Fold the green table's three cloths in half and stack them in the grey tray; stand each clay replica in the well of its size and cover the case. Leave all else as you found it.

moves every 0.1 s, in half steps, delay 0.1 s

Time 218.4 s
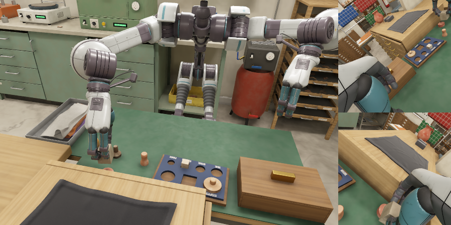C532 R459622387500600499495499400032t521532653i530584654m506585655e416593516 L599600417500600500548500588049t521477653i530407655m506407655e698556515

R558498486500508500500
R559498485500508500500
R558498486500508500500
R559498485500508500500
R559498485500508500500
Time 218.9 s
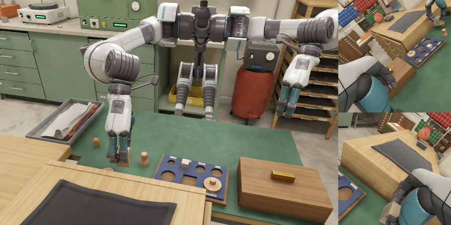C532 R474622383500600500487500401032t521532653i530584654m506585655e425593509 L599600417500600500548500588049t521477653i530407655m506407655e698556515

R561498484500510500500e540492468
R561498484498510501500e537490471
R561496484499508503500
R560498487501508502500
R562498486500508500500
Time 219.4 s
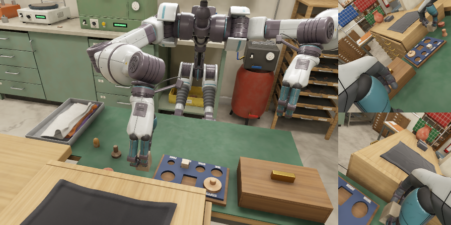C532 R489622379500600500480500402032t521532653i530584654m506585655e436591501 L599600417500600500548500588049t521477653i530407655m506407655e698556515

R560500487500508500500
R559498485498508501500
R560500487e544492475
R560502487e543492478
R560504487500502500500e543494480
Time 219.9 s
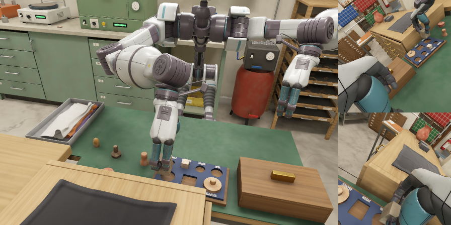C532 R505622376500600500474500403032t521532653i530584654m506585655e447590495 L599600417500600500548500588049t521477653i530407655m506407655e698556515

R558508488e544500481
R556512491e541502483
R548514493
R535514495
R527516496
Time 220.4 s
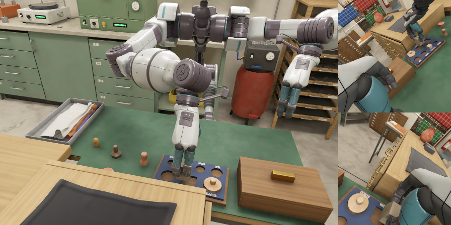C532 R518625373500600500474500404032t521532653i530584654m506585655e457591490 L599600417500600500548500588049t521477653i530407655m506407655e698556515

R516514497
R508510498m501494498
R504504500
hold
hold
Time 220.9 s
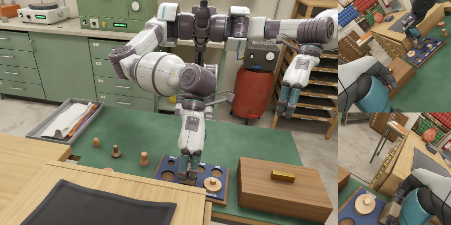C532 R520628373500600500473500404032t521532653i530584654m506585655e459592490 L599600417500600500548500588049t521477653i530407655m506407655e698556515

hold
R497502499
R497504499
R500506500
R502504499
hold
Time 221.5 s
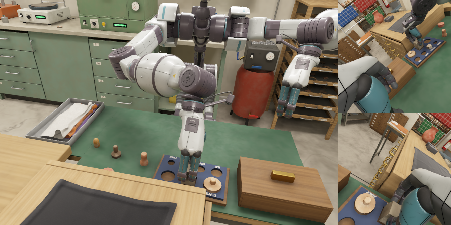C532 R520629373500600500474500404032t521532653i530584654m506585655e459593490 L599600417500600500548500588049t521477653i530407655m506407655e698556515

R500500500
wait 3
R500502500
R500504500
R500504500
R500506500
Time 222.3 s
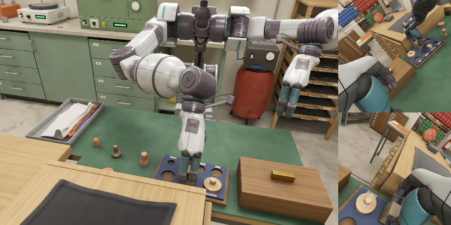C532 R520629373500600500474500404032t522532653i530584654m506585654e459593490 L599600417500600500548500588049t521477653i530407655m506407655e698556515

R500508500
R500500500
hold
R500492500
hold
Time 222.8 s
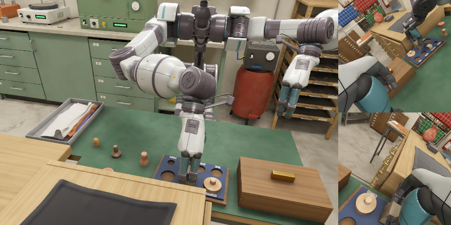C532 R520630373500600500473500404032t522532653i530584654m506585654e459593490 L599600417500600500548500588049t521477653i530407655m506407655e698556515

hold
hold
R500498500
hold
R499496503
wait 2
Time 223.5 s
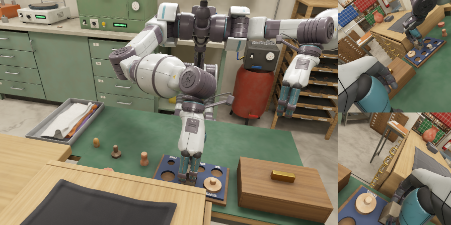C532 R520629373500600500474500404032t522532653i530584654m506585654e459593490 L599600417500600500548500588049t521477653i530407655m506407655e698556515

R500502500
R501504502
R501506502
R500504500
R500504500
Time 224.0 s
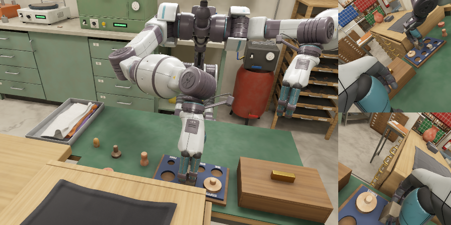C532 R520630373500600500473500404032t522532653i530584654m506585654e459594490 L599600417500600500548500588049t521477653i530407655m506407655e698556515

R500504500
R500506500
R500504500
R500504500
hold
R500500500
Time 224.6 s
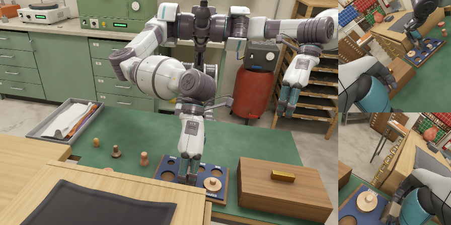C532 R520631373500600500474500404032t522532653i530584654m506585654e459595490 L599600417500600500548500588049t521477653i530407655m506407655e698556515

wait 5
Rt501512497i499493498m500495498
Rt500505499i500497499m500498499
Rt500499500i501500500m500501500
Ri500501500
Ri500501500m500501500
Rt500499500i500501500m500501500
Rt500498500i500502500m500502500
Rt500493500i500506500m500506500
Rt500494500i500505500m500505500
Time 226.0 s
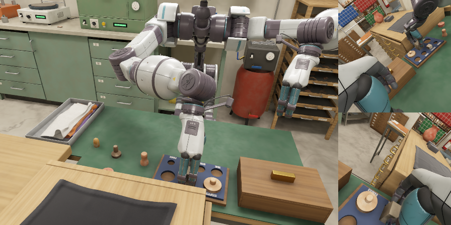C532 R520631373500600500474500404038t521529653i530588654m506588654e459595490 L599600417500600500548500588049t521477653i530407655m506407655e698556515

Rt500497500i500502500m500502500
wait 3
Ri499500500
hold
hold
R500494500
R500486500
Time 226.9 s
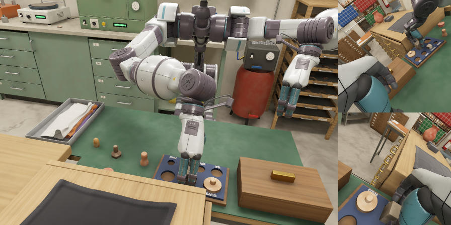C532 R520631373500600500473500404046t521525653i529591654m506591654e459595490 L599600417500600500548500588049t521477653i530407655m506407655e698556515

R500472500
R500466500500498500500t500498500i500502500m500502500
R498466501500494500500t500495500i500505500m500505500
R495472503500490500500
R480478505500480500500
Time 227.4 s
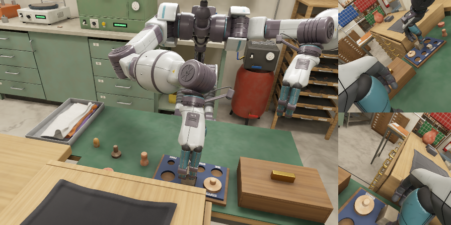C532 R520624373500600500477499403054t521521653i530595655m506595654e458591490 L599600417500600500548500588049t521477653i530407655m506407655e698556515

R463486511500472500500
R443492516501468497500
R436494519501468497500e431504532
R435496517501468497500
R440498513500468500500
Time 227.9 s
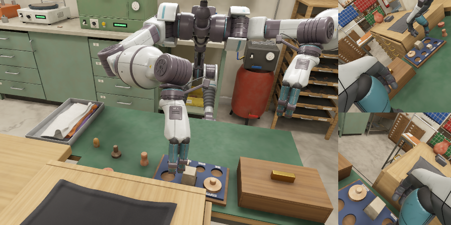C532 R508621376500600499501499400055t521520653i530596654m506596654e447592495 L599600417500600500548500588049t521477653i530407655m506407655e698556515

R445502510500468500500
R449502509502468499500
R450500506501468497500
R450502506502468499500
R450504506500468500500
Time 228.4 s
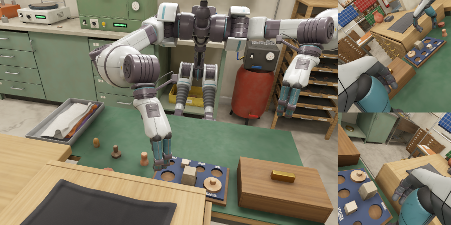C532 R493621379500600499532499405055t521520653i530596654m506596654e435594502 L599600417500600500548500588049t521477653i530407655m506407655e698556515

R452504507500468500500
R452504507502468499500e485498509
R452502505502468499500e490496507
R453504504502468499500e495498504
R453506504500468500500
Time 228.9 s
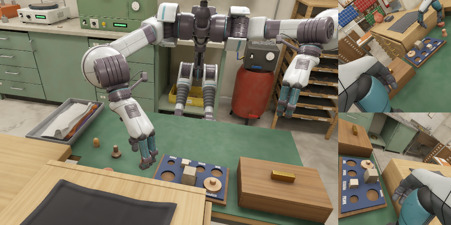C532 R481622381501600499558499419055t521520653i530596654m506596654e432595504 L599600417500600500548500588049t521477653i530407655m506407655e698556515

R453506504500468500500
R455506503500468500500
R455508503502468499500
R455508503502468499500
R455508503501468502500
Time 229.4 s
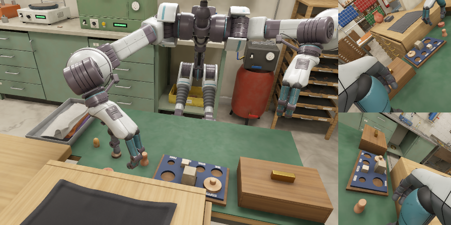C532 R469624382502600499579498439055t521520653i530596654m506596654e434594503 L599600417500600500548500588049t521477653i530407655m506407655e698556515

R455510503501468502500
R461518501501470502500
R463526497502476499500
R470530497501482502500
R476528496501486502500
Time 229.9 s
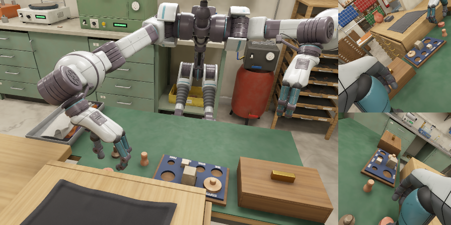C532 R459629382502600499591498459055t521520653i530596654m506596654e441591498 L599600417500600500548500588049t521477653i530407655m506407655e698556515

R485522496501490502500
R490514498500494500500
hold
R498502501501498502500
hold
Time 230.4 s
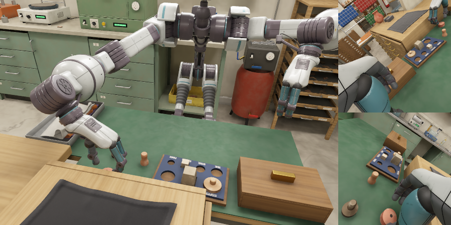C532 R457632381501600500593499464055t521520653i530596654m506596654e445589495 L599600417500600500548500588049t521477653i530407655m506407655e698556515

hold
hold
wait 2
R499502498
R499506498
R499510498
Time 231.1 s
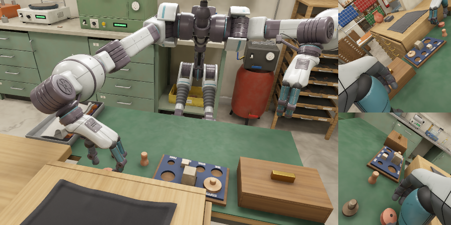C532 R457632381501600500593499464055t521520653i530596654m506596654e446589495 L599600417500600500548500588049t521477653i530407655m506407655e698556515

R498512501
R498512501498502501500
R500512500
R499514498
R502514499
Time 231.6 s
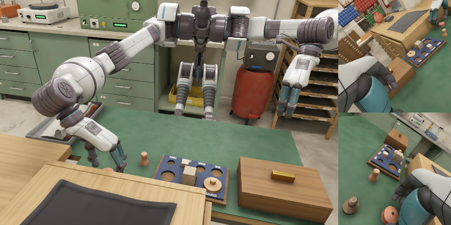C532 R456635381501600499593499463055t521520653i530596654m506596654e445591496 L599600417500600500548500588049t521477653i530407655m506407655e698556515

R500514500
R498512501
R500510500
R500510500
R500510500
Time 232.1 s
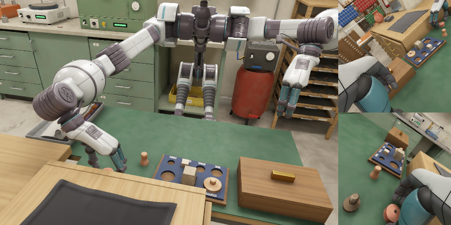C532 R456639381501600499593499464055t521520653i530596654m506596654e445592496 L599600417500600500548500588049t521477653i530407655m506407655e698556515

R500508500
hold
hold
hold
Rt500504500i500498500m500498500
Rt500507500i500495500m500495500
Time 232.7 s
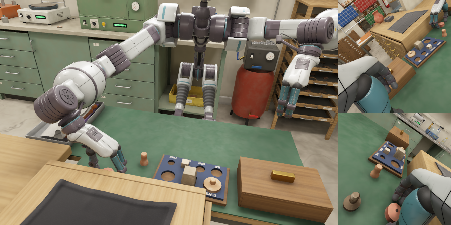C532 R457640381501600499593499464054t521521653i530596654m506596654e445593496 L599600417500600500548500588049t521477653i530407655m506407655e698556515

hold
Rt500505500i500495500m500495500
Rt500504500i500495500m500495500
Rt500504500i500495500m500495500
Rt500504500i500495500m500495500
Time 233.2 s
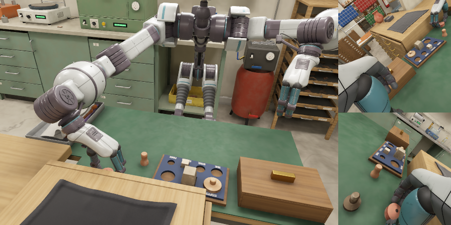C532 R456640381501600499593499464038t521529653i529587655m506587654e445593496 L599600417500600500548500588049t521477653i530407655m506407655e698556515

Rt500501500i500495500m500495500
Rt500501500i500499500m499500500
Rt500507498i500498499m500500499
Rt501512498i500495499m500499499
Rt501512497i500493498m500497499
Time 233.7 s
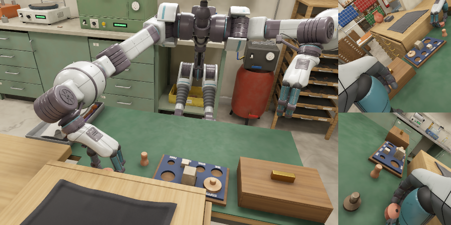C532 R456640381501600499593499464035t521531653i530586655m506586654e445593496 L599600417500600500548500588049t521477653i530407655m506407655e698556515

Rt501511498i500492498m500495499
Rt501511498
hold
hold
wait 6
R500494500
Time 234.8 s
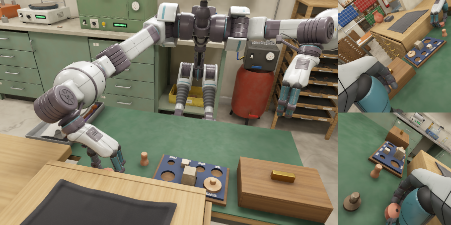C532 R456640381501600499593499464034t522531653i530585654m506585654e445593496 L599600417500600500548500588049t521477653i530407655m506407655e698556515

R500484500
R501470502
R501460502e492478502
R502458504500506500500e480482505
R502464504500512500500
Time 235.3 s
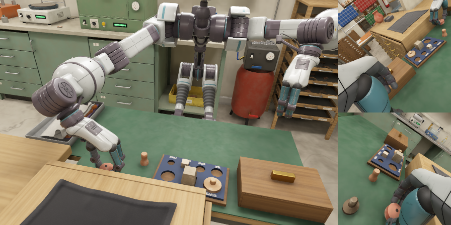C532 R457632381500600499593499462034t522531653i530585654m506585654e443590496 L599600417500600500548500588049t521477653i530407655m506407655e698556515

R504474505502520499500
R511478504499528498500
R520482504499532498500
R522484505499532498500
R529486504499532498500
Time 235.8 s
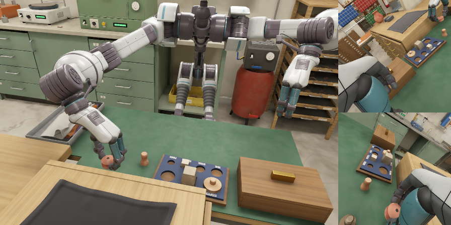C532 R460627383501600500581499442034t522531653i530585654m506585654e433594503 L599600417500600500548500588049t521477653i530407655m506407655e698556515

R530488503500532500500
R534490502500532500500
R533492500499532498500e477502517
R533498500499532498500
R532498498499532498500
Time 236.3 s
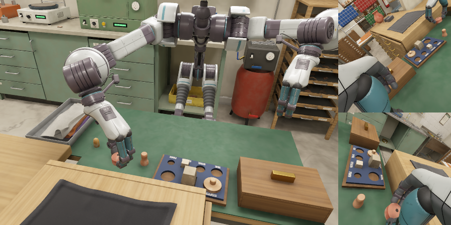C532 R468625383501600500561499421034t522531653i530585654m506585654e427595508 L599600417500600500548500588049t521477653i530407655m506407655e698556515

R531500496498532501500
R535500495498532501500
R538500496500532500500
R540500496500532500500
R542500496500532500500
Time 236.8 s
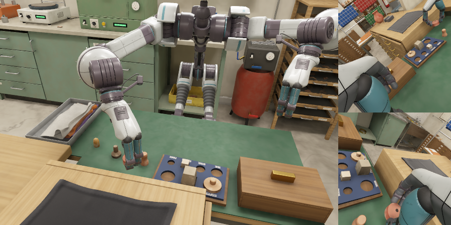C532 R477625382501600500536500407034t522531653i530585654m506585654e427596508 L599600417500600500548500588049t521477653i530407655m506407655e698556515

R541500494498532501500e511492490
R543500493498532501500
R543498493498532501500
R548500493500532500500
R548502493500532500500
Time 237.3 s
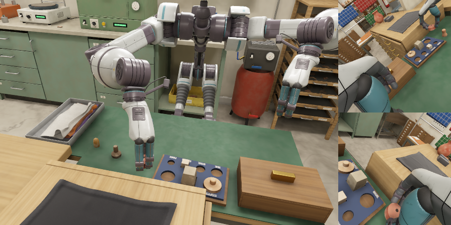C532 R487625380501600499511499401034t522531653i530585654m506585654e430595505 L599600417500600500548500588049t521477653i530407655m506407655e698556515

R548504493500532500500
R546504494498530501500
R544508495499528503500e535494477
R539516495501526502500e536496478
R535526495500520500500e534504479
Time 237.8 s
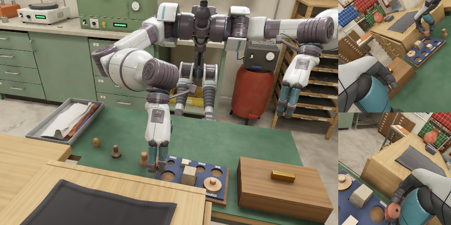C532 R500627379500600499481500402034t522531653i530585654m506585654e441594498 L599600417500600500548500588049t521477653i530407655m506407655e698556515

R529530495500516500500
R519526498500510500500
R511516499500506500500
R504506500
hold
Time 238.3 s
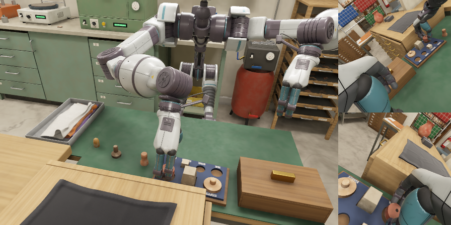C532 R505633378500600500473500404034t522531653i530585654m506585654e445597496 L599600417500600500548500588049t521477653i530407655m506407655e698556515

R502500499
hold
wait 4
R498502501
R498504501
R498506501
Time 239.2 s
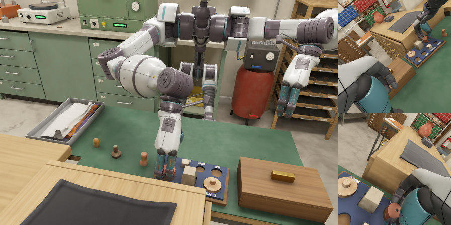C532 R505633378500600500473500404034t522531653i530585654m506585654e445597497 L599600417500600500548500588049t521477653i530407655m506407655e698556515

R501504502
R501504502
R500506500
R500506500t500511498
R500506500
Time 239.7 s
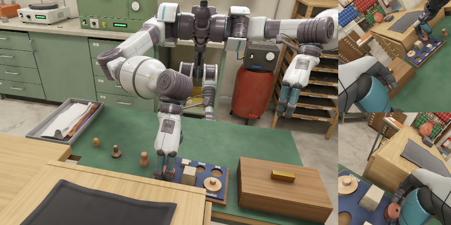C532 R505634378500600500473500404034t522531653i530585654m506585654e445598497 L599600417500600500548500588049t521477653i530407655m506407655e698556515

R500504500
R500506500
R500506500
R500506500
R500504500
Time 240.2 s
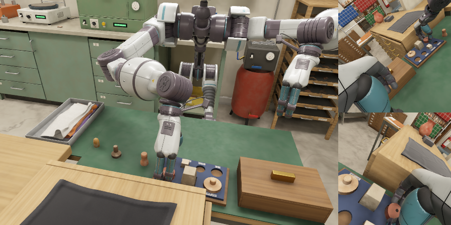C532 R505636378500600500473500404034t521531653i530585654m506585654e445599497 L599600417500600500548500588049t521477653i530407655m506407655e698556515

R500504500
R500506500
R500500500
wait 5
Rt500508498i500495499m501497499
Rt500502500i500499500m500499500
Rt500499500i500501500m500501500
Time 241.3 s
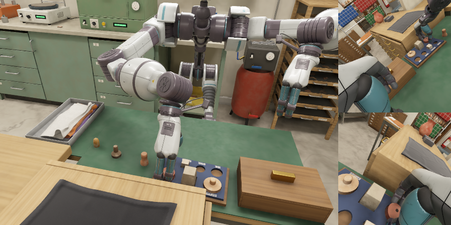C532 R505636378501600500473500404034t521531653i530585654m506585654e445599497 L599600417500600500548500588049t521477653i530407655m506407655e698556515

hold
Rt500499500i500501500m500501500
Rt500499500i500501500m500501500
Rt500496500i500504500m500504500
Rt500491500i500507500m500507500
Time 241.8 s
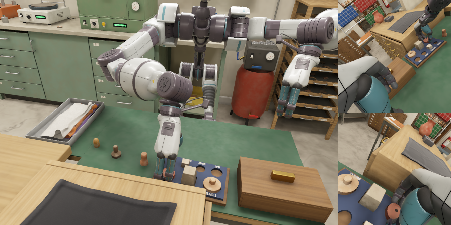C532 R505636378500600500473500404040t521528653i530588654m506588655e445599497 L599600417500600500548500588049t521477653i530407655m506407655e698556515

hold
Rt500496500i500503500
hold
hold
hold
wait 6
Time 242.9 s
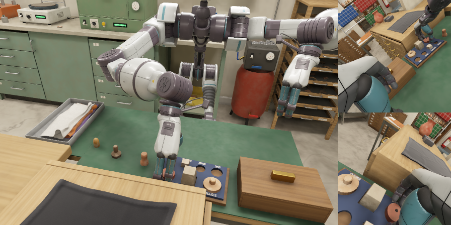C532 R505636378500600500473500404053t521521653i530594654m506594655e445599497 L599600417500600500548500588049t521477653i530407655m506407655e698556515

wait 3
R500486500
R500472500t500502500i500499500m500499500
R500458500500498500500
R499456503500492500500
R488462512500482500500
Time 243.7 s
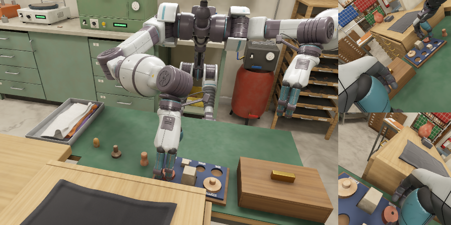C532 R505629378500600499475500403050t521523653i530593654m506593655e445596496 L599600417500600500548500588049t521477653i530407655m506407655e698556515

R477474522500474500500
R464484530500470500500e441496534
R458490537500466500500t500501500i500499500m500499500
R458494537500466500500
R462500536502468499500
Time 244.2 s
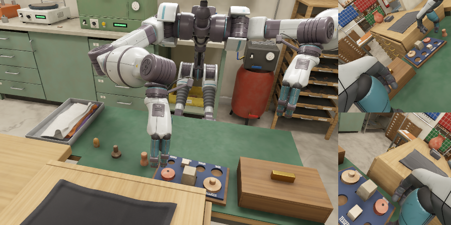C532 R496624386500600499502499400049t521523653i530592654m506592655e431595505 L599600417500600500548500588049t521477653i530407655m506407655e698556515

R463504535502468499500
R463506533502468499500
R463510533502468499500
R466510531501470497500
R474510524501478497500
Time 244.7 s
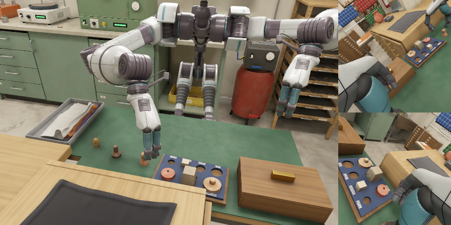C532 R487626395500600499530499404048t521523653i530592654m506592655e420598514 L599600417500600500548500588049t521477653i530407655m506407655e698556515

R483508515502486499500
R492506506
hold
R500500500500500500500
hold
hold
